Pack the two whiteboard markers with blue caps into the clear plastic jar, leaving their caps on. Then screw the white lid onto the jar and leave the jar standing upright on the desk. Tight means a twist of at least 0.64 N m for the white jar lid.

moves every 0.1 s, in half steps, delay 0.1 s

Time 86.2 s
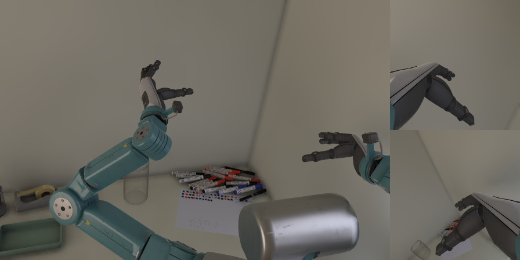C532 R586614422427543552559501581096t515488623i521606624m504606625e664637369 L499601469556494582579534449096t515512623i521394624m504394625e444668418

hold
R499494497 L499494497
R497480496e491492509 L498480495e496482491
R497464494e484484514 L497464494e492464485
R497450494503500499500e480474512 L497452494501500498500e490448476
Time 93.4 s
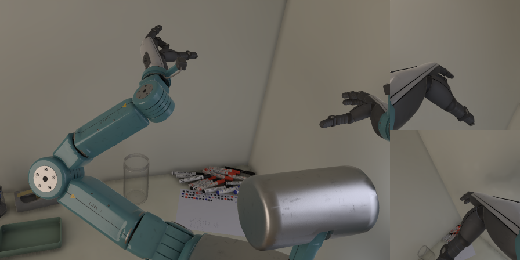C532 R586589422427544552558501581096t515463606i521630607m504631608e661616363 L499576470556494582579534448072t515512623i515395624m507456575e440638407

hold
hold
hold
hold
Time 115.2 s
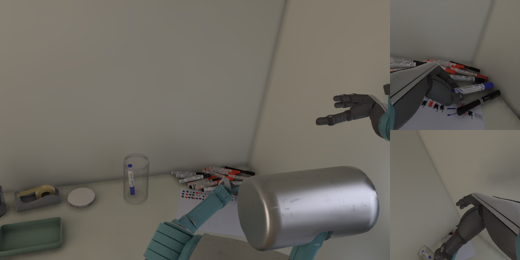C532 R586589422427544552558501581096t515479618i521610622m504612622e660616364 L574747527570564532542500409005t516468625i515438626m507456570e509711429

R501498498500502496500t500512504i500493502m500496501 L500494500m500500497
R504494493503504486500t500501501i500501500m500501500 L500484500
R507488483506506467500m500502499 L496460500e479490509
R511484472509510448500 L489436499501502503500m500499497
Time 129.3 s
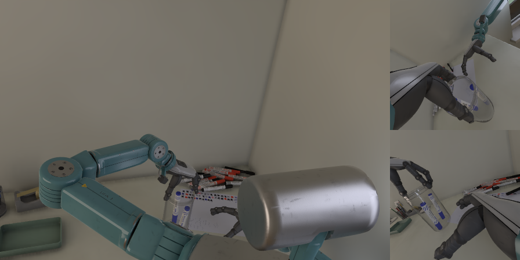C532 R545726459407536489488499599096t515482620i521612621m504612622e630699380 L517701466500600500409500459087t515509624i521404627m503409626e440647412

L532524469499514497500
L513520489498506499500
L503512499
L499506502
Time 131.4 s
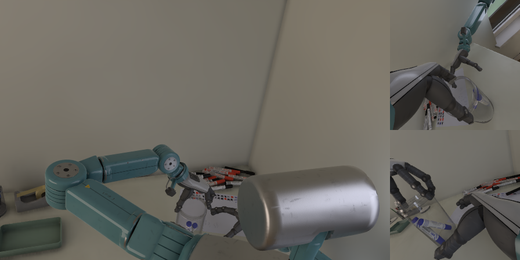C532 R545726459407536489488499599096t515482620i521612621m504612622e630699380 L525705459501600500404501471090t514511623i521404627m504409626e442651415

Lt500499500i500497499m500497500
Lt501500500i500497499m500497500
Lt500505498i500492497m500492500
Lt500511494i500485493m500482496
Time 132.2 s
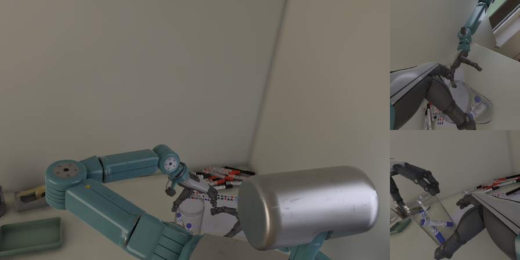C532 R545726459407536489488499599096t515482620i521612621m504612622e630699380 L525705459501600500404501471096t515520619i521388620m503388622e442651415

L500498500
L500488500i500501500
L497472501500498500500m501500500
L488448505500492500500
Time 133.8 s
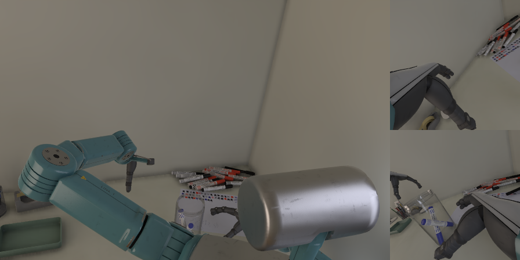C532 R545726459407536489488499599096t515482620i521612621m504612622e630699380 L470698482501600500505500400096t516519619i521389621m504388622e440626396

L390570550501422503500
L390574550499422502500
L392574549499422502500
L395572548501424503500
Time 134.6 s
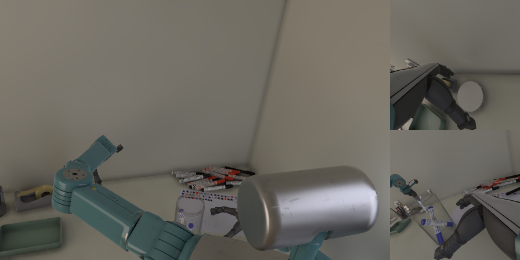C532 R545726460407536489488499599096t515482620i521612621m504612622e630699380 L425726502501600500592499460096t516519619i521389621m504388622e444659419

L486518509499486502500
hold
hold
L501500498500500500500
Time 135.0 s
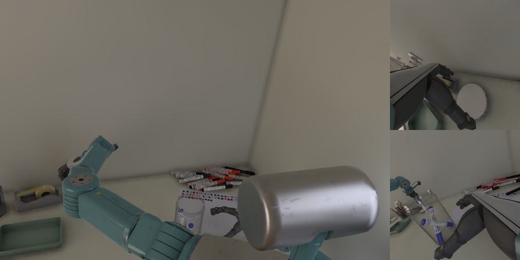C532 R545726460407536489488499599096t515482620i521612621m504612622e630699380 L421728504500600500595500469096t516519619i521389621m504388622e448666423

hold
Rt500501500i500499500m500499500 L500502500t500499500
R495502502499502502500m500499500 L502506501500504500500t500497501i500501500
R484504505499504502500m500499501 L502514501500508500500t500492503i500504502m500502501
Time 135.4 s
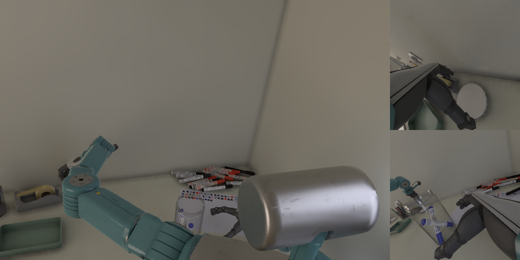C532 R545726459407536489488499599096t515482620i521611621m504612622e630699380 L421728503500600500595500469096t516518619i521389621m504388622e448666423

R466508509498508504500e474498507 L501530498500518500500t500498501i500501500m500501500
R448514513499514506500e453504507 L501546498500530500500t500494502i500504502m500503501
R441514514501514507500e442508503 L499552497500532500500t499504499i500498500m500500501
R441514509500510504500e438510501 L501550498500526500500
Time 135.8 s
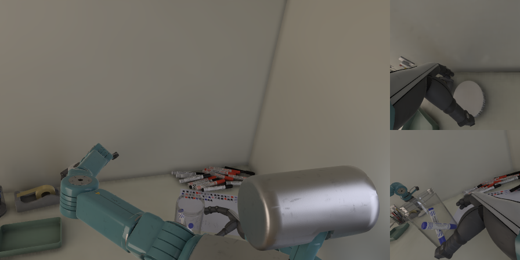C532 R539727461406533494494500600096t515483620i521611621m504611623e624699381 L422734503500600500590500457096t516514621i521391622m504389622e447666421

R446510508499506502500e444504502 L501542498500516500500i500498499m500499500
R451506503e452500502 L501534498t500502499
R462504500e461498502 L500524500
R470504500e470498500 L500516500
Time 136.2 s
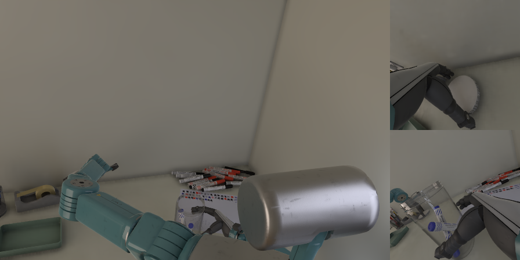C532 R527730463405531498498500600096t515483620i521611621m504611623e613700381 L422743503500600500584500445096t515517621i521390622m504389623e447668421

R479502500e479498500 L502510501
R488502501e487500500 L500506500
Re494500499 L500502500
hold
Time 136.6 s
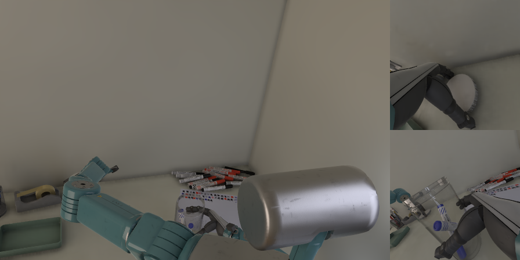C532 R522730463405531498498500600096t515483620i521611621m504611623e608700381 L422746503500600500584500446096t515517620i521390621m504389623e447670421

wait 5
R502500501
hold
hold
hold
Rt500502502i500499501m500496502 Lt500497502i500502502m500503502
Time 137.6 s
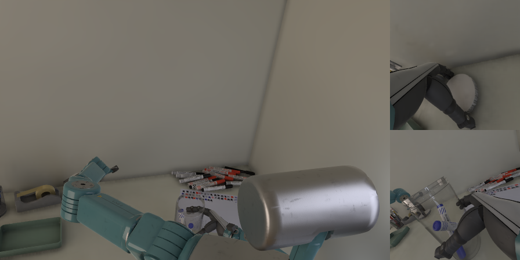C532 R523730463405531498498500600096t515483620i521611621m504611623e608700381 L422746503500600500584500446096t515517620i521390621m504389623e447670421

Rt500504502i500497502m500495502 Lt500496503i500504503m500505503
Rt500505502m500495502 Lt500495503i500506503m500505502
Rt500507502i500496502m500495501 Lt500494502i500507503m500506501
Rt500504502i500496502m500496501 Lt500495502i500505502m500506500
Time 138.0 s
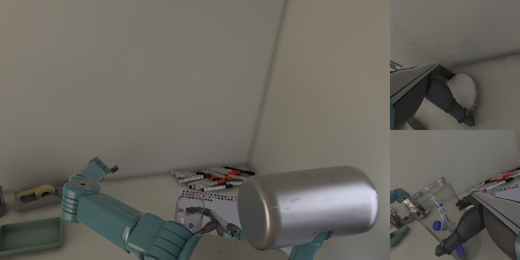C532 R523730463405531498498500600096t515487622i521608623m504607625e608700381 L422746503500600500584500446096t515514623i521394624m504394625e447670421

Rt500502501i500496502m500495500 Lt500494501m500505500
Rm500495500 Lt500493501i500505500m500505500
Rt500502501i500497501m500495500 Lt500503499i500499500m500505500
Rt500504501i500501500m500494500 Lt500498501i500499500m500501500
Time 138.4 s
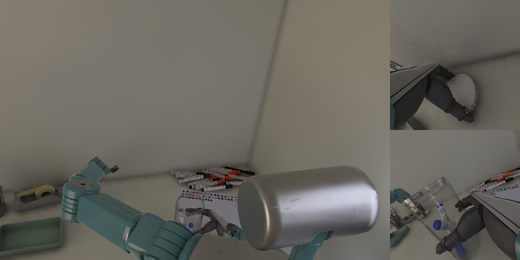C532 R523730463405531498498500600096t515489623i521605625m504601625e608700381 L422746503500600500584500446095t515509624i521398625m504400625e447670421

Rt500504501m500495500 Lt500486503i500503501m500501500
Rt500504501i500495501m500498500 Lt501475504i500510503m500503501
Rt500513503i500488503m500496500 Lt501473503i500514503m500507501
Rt500522505i500484504m500493501 Lt500477502i499515503m500510500
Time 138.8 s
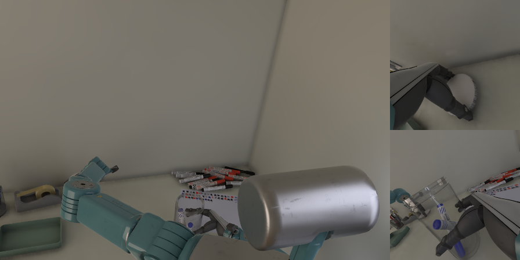C532 R523730463405531498498500600096t515487622i521604625m504599625e608700381 L422746503500600500584500446093t515505625i522397625m504398625e447670421

Rt501525505 Lt500479502
L500500500i499515503m500510500
Rt501522504 L502490496t500478502
Ri499487503m500494500 L508476493500502500500
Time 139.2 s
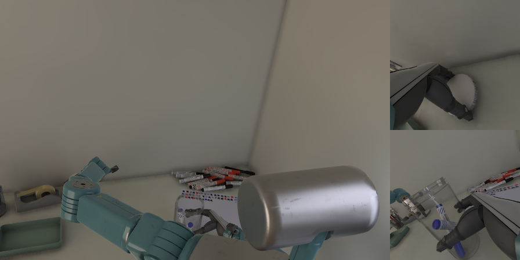C532 R523730463405531498498500600091t515493624i521601626m504597626e608700381 L422746503500600500584500446092t515506625i521399626m504399625e447670421

L522454484500506500500
L538436475500514500500
L563426468500530500500
L583424463498542499500e483394464
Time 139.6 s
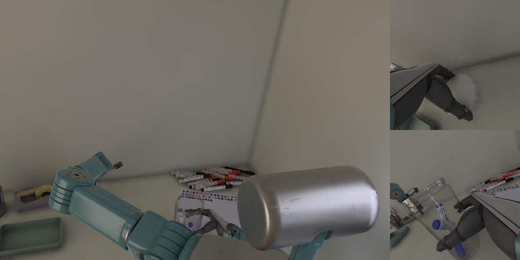C532 R523730463405531498498500600090t515493624i521600626m504596626e608700381 L426737500500600501581501442092t515506625i521399626m504399625e443659418

L596424460498550499500e489404460
L599424459498554499500
L600426460498554499500
L599426462499554497500
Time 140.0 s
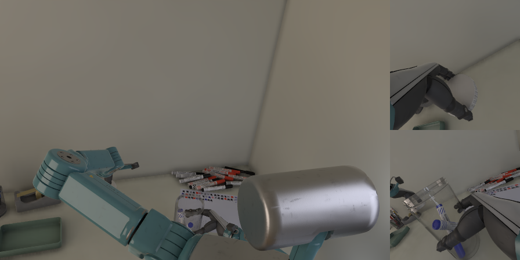C532 R523730463405531498498500600090t515493624i521600626m504596626e608700381 L447720491499600500553501415092t515506625i521399626m504399625e441639410

L601424463499554497500
L602424461499556497500
L603428460498556499500
L605434460500558500500
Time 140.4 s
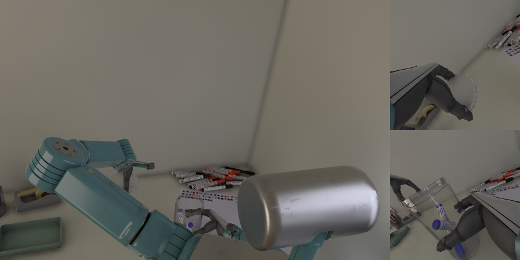C532 R523730463405531498498500600090t515493624i521600626m504596626e608700381 L468704483500600500518500402092t515506625i521399626m504399625e442625401

L610448459501560498500
L616462457499564497500
L621478456499566497500
L622492454499566497500
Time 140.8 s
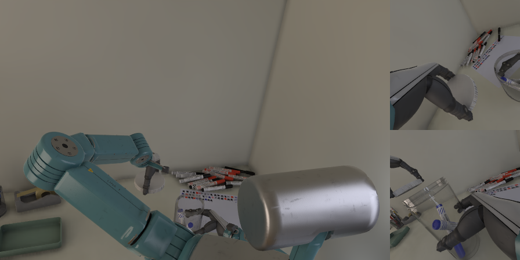C532 R523730463405531498498500600090t515493624i521600626m504596626e608700381 L488695475500600500480500402092t515506625i521399626m504399625e444619397

L619500455499564497500
L610504459501560498500
L588506467501548498500
L565504476501536498500i498513503m501509501
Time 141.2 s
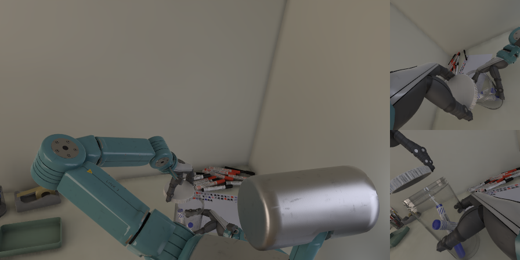C532 R523730463405531498498500600090t515493624i521599626m504596626e608700381 L512695466500600500439500420092t515506625i521399626m504399625e443625403

L540502485498522499500
L522500493498512499500
L508500498
L503500499
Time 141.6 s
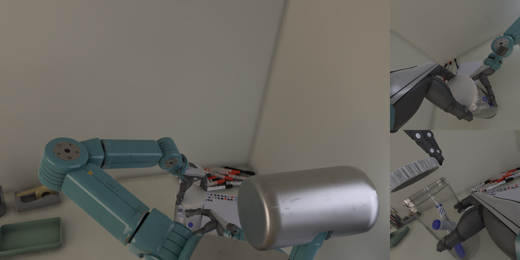C532 R523730463405531498498500600090t515493624i521599626m504596626e608700381 L522695462500600499426500433092t515506624i521398626m504400626e443631409

hold
hold
hold
Rt500519503i499490502 L499508502499500497500
L497514501497500494500
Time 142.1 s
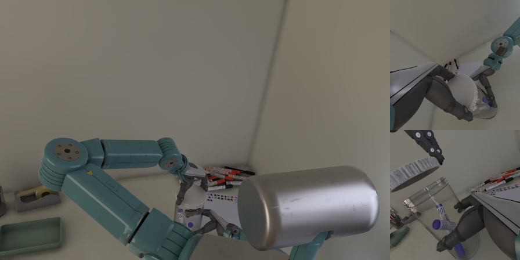C532 R523730463405531498498500600090t515493624i521600626m504596626e608700381 L522696462500600499426500433092t515506624i521398626m504400626e443631410

L497520501497500494500
L497520501496500495500
L499520502
L500516500
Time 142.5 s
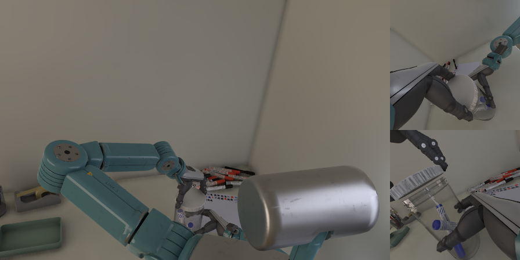C532 R523730463405531498498500600091t515492624i521600626m504596626e608700381 L521700462504600497426501433092t515506624i521398626m504400626e443633410

L500514500
L500512500
L500510500
hold
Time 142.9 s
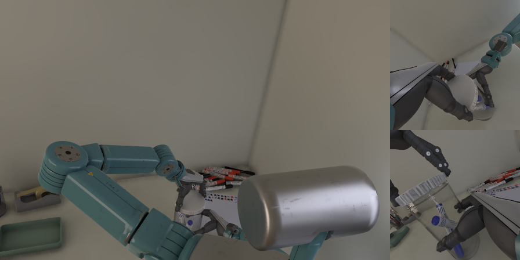C532 R523730463405531498498500600090t516492624i521600626m504596626e608700381 L521702462504600497426501433092t515507624i521399626m504400626e443634411

hold
L499504502
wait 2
Rt500530503i500482503m500491500 L497504501499522502500t501465501i499520503m501511500
Rt500536502i500478503m500489500 L497504501499546502500t501460500i498524503m501513500
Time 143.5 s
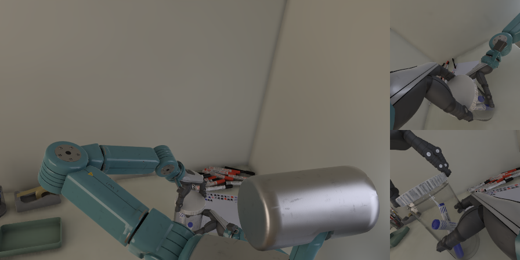C532 R523730463405531498498500600090t515492624i521600626m504596626e608700381 L521702462504600497425501434092t515507624i521399626m504400626e443634411

Rt500536502 L499504502500572500500t500459500m501514500
Rt500537502 L499504502500588500500
L502504501500596500500t498460500i499524503
L502504501498598499500e543648564
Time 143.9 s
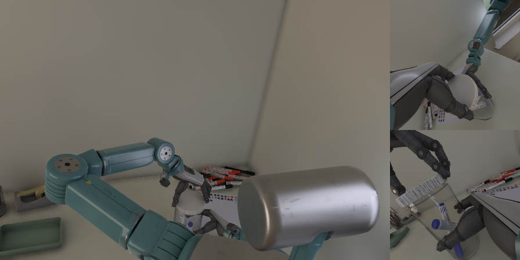C532 R523730463405531499499500600088t515493624i521599626m504594626e608700381 L521702462502600495402501480091t517506625i521399626m504400626e442646415

L500504500498598499500
L500504500500600500500e581596570
L502504501500600500500
L504504502500598500500e582526564
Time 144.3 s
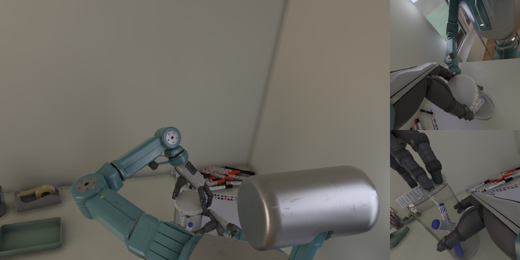C532 R523730463405531499499500600088t515493624i521598626m504594626e607700381 L521703462500600495408502540091t517506625i521399626m504400626e453672428

L502504501500598500500t497460500m502514500e572494556
L502504501500596500500e558468549
L502504501500588500500e543446539
L502504501500580500500e533430531
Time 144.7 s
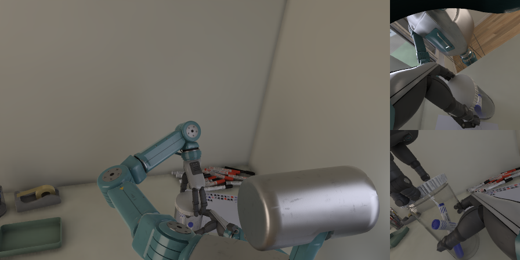C532 R523730463405531499499500600088t515493624i521598626m504594626e608700381 L521703462497600496454502589091t516506625i522399626m505400626e468672440

L502504501500576500500e533422527
L502504501500580500500e539420525
L502504501500586500500e540422519
L500504500500592500500e540432514
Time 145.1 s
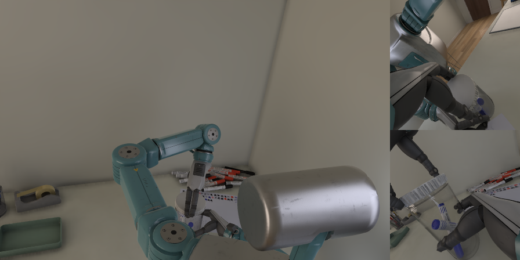C532 R523730463405531499499500600088t515493624i521598626m504594626e608700381 L521703463495600499516502599091t516506625i522399626m505400626e475657445

L500504500500596500500e538440509
L502504501500598500500e529452504
L502504501500592500500e520466501
L502502501500572500500
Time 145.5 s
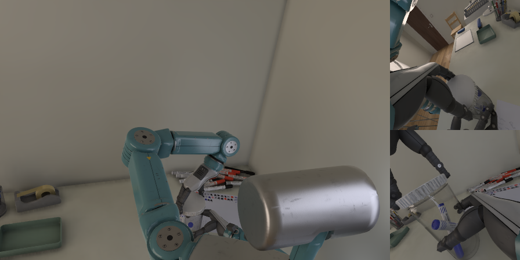C532 R523730463405531499499500600088t515493624i521598627m504594626e608700381 L521703463496600503574501567091t515505625i522399626m505400625e482644447

L502502501498548499500e505480498
L501502498498526499500
L501502498500510500500
hold
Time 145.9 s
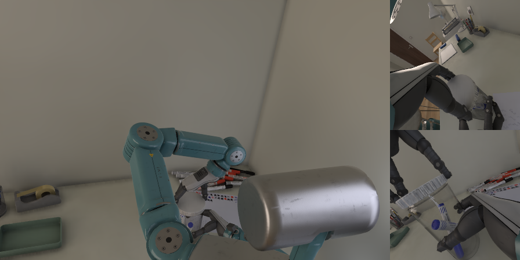C532 R523730463405531499499500600088t515493624i521598627m504594626e608700381 L521703463497600503590502543091t514505625i522399626m505400626e483640447

hold
L500500500
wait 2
Lt501461500m501515500
hold
Rt502537502i499481502 L500502500500498500500t500478502i498513502m501508500
L500502500500496500500t500498500i500501500m500501500
L502502501500494500500t500501500i500499500m500499500
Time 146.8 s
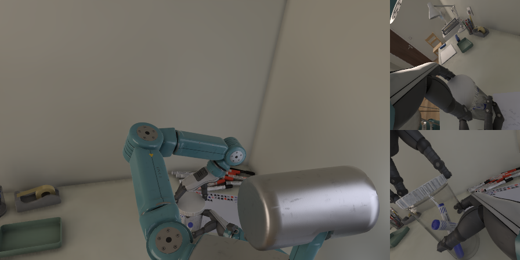C532 R523730463405531498498500600088t515493624i521598627m504594626e608700381 L521703463496600504590502543091t514506624i522399626m505400626e483640447

L502502501500492500500t500501500i500499500m500499500
L500502500500482500500t501501500i500499500m500498500
L500502500498464499500t501502500i500499500m500498501
L500500500497442496500t501508497i499493496m500492498
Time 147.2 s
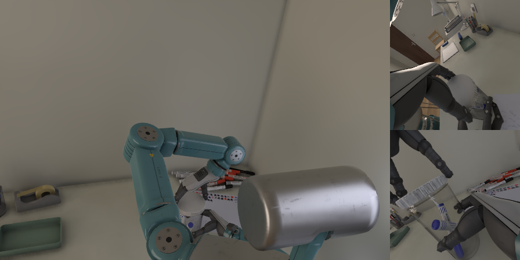C532 R523730463405531498498500600088t515493624i521598627m504594626e608700381 L521703463496600503587502549096t513508624i522396625m505397625e483641447

L500500500497422496500t501510496i498490494e486508497
L497498501498412495500t501507497i498490493m499494497
L497498501498408495500
L498498499500406496500i500500499e457508484
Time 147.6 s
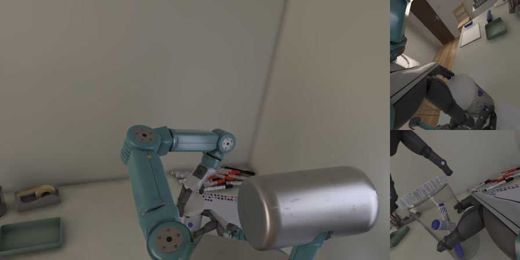C532 R523730463405531498498500600088t515493624i521598627m504594626e608700381 L521703463498600500552501586096t515517621i521389622m505390623e480643447

L498500499501406498500
L500500500500406500500
L500500500498406499500e440512468
L500500500500406500500
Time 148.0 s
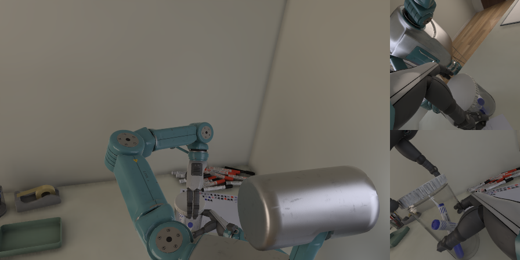C532 R523730463405531498498500600088t515493624i521598627m504594626e608700381 L521703463500600500486500599096t515517620i521388621m504389623e470645442

Rt503537502i499482502 L499500497500406500500
L499500497500406500500
L500500500500406500500
L500500500500406500500
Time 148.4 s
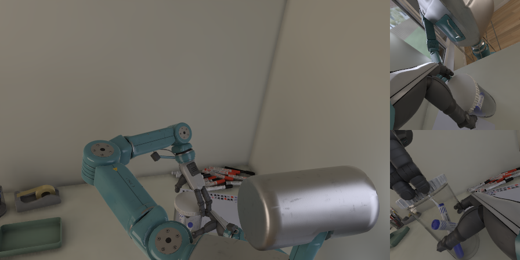C532 R523730463405531498498500600088t515493624i521598627m504594626e608700381 L521703462500600500427500568096t515517620i521389621m504389623e456649433

L500500500498406499500
L501500498498406499500
L503500499500406500500
L503500499500416500500
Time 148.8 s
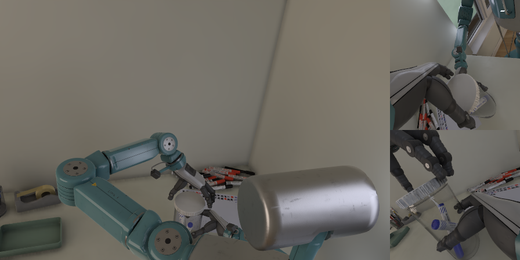C532 R523730463405531498498500600088t515493624i521598627m504594626e608700381 L521703462500600500400500507096t515517620i521389621m504389623e445655420

L500500500500436500500
L500500500498458499500e491514482
L500500500498480499500
hold
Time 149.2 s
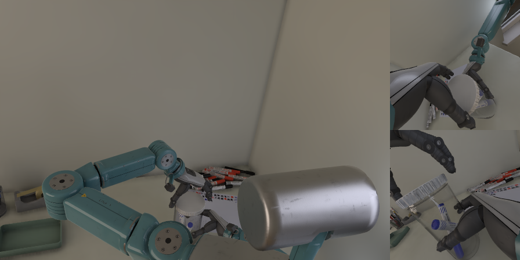C532 R523730463405531498498500600088t515493624i521598627m504594626e608701381 L521703462500600500408500460096t515517620i521389621m504389623e440659413

L500500500500500500500
hold
Lt500497501i500502501m500502501
Lt500495503i500504503m500505503
hold
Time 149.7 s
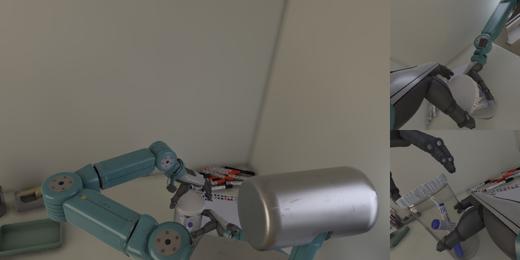C532 R523730463405531498498500600088t516493624i521598627m504594626e608701382 L522703462500600500409500458096t515516621i521390621m504390623e440659413

Lt500496502i500505503m500505502
Lt500495502i500506502m500506500
Li500506502m500505500
Lt500496501i500505501m500505500
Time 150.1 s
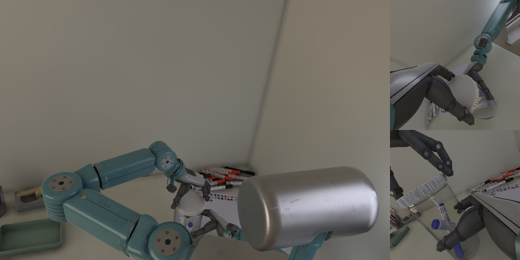C532 R523730463405531498498500600088t516493624i521598627m504594626e608701382 L521703462500600499409500458096t515511623i521398625m504397625e440659413

Lt500501499i501498499m500505500
Lm500505500
Rt501538502 Lt500501500m500505500
Lt500502499m500505500
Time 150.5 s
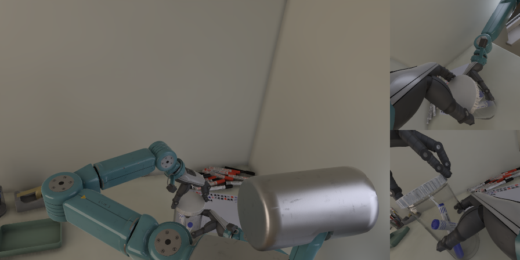C532 R523730463405531498498500600088t516493624i521598627m504594626e608701382 L522703462501600500409500458096t515513622i521400626m504403625e440659413

Lt500497501i500499500m500502500
Lt500482503i499509502m500506500
Lt500468504i499518503m500511500
L500500500500502500500t501463503i499523503m500514500
L499500502500520500500t501463502i499523502m500520498
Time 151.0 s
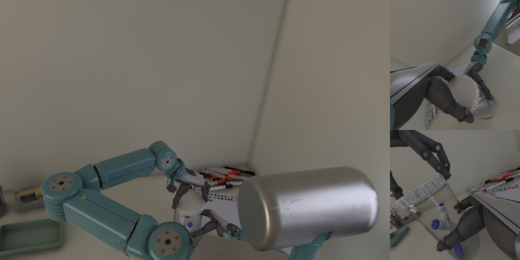C532 R523730463405531498498500600088t515493624i521598627m504594626e608701382 L522703462500600499409500458091t515509623i521402627m504403625e440659413

L499502502500542500500t501459503i499526500
L499504502500566500500t500459503
L498502499500582500500t499458503i500523500m501517499
L499502502501590498500e535468553
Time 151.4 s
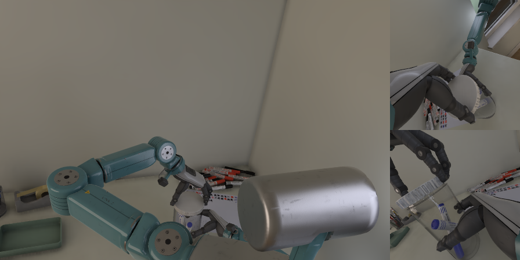C532 R522730463405531499499500600088t516493624i521598627m504594626e608701382 L521703462499600499400499491090t517511624i521405626m503406625e442657416

R503502499 L499504502499592497500
L499504502499592497500t497458503m502517499e553464562
L499504502499592497500
Rt499537502i500483503 L499504502500592500500e562470558
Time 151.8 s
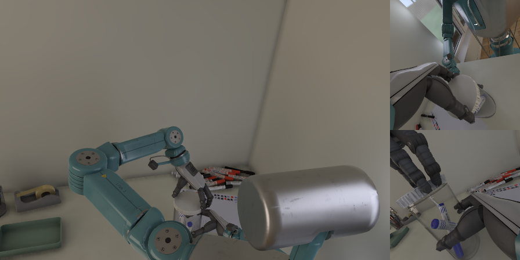C532 R523730463405531499499500600088t517493625i521598626m504594626e607700381 L521703462500600499415500553090t517510624i522405626m504405625e451651428

L499504502500592500500
Rt497538502 L498504504500592500500
L499504502498592499500
L499504502498582499500e557486533
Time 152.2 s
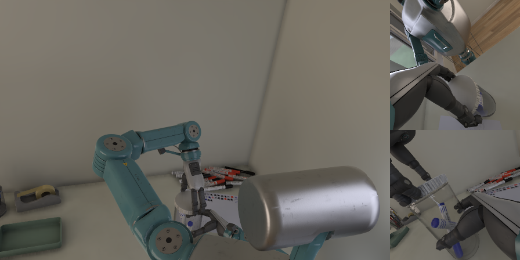C532 R523730463405531499499501600087t517494625i521599626m504595626e608700381 L521703462500600500465500594090t516510624i522405626m504405625e464646439

L501504503500568500500
L499504502499562502500
Rt496536501m501489500 L499504502499560502500
L501504503499560502500
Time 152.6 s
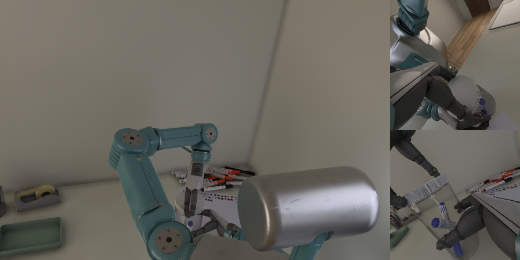C532 R523730463405531499499501600087t517494625i521599626m504595626e608700382 L521703462500600500514500599090t516510624i522405626m504405625e474644444

L501504503500560500500e528490511
L499504502500560500500
L499504502499560502500
Rt495535501 L501504503499552502500
